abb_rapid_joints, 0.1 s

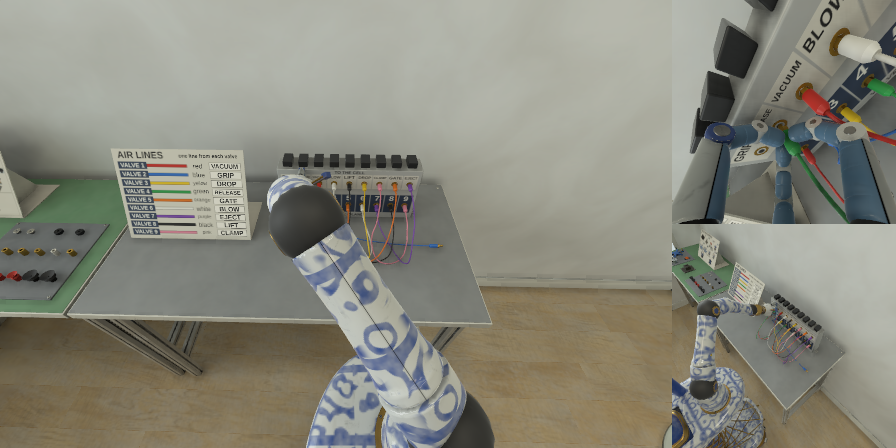R joints -48 47 -26 92 63 -14 149, 717 257 1011, 85 2 -52, -52 -1 -85, 8, tips 0 -8 128, 12 7 132, -12 7 132. Torso joints 572. Base. Head 0 48. Camera 17 151 1595, 67 0 -74, 0 -100 0
MoveAbsJ [-47.5,47.0,-25.7,92.0,63.0,-14.1,148.7], vmax, fine, tool0;
g_MoveTo 7.9;
Set_thumb [0.0,-7.9,128.2];
Set_index [12.1,7.3,132.3];
Set_middle [-12.2,6.5,132.2];
Set_torso [572.1];
Set_base [0.0,0.0,0.0];
Set_head [0.0,47.9];

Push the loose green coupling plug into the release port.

MoveAbsJ [-45.9,47.5,-24.1,90.9,60.6,-15.2,150.4], vmax, fine, tool0;
g_MoveTo 0.0;
Set_thumb [0.0,-2.6,125.4];
Set_index [-3.4,-2.1,120.4];
Set_middle [3.3,-2.1,120.2];
Set_base [0.1,0.1,0.0];
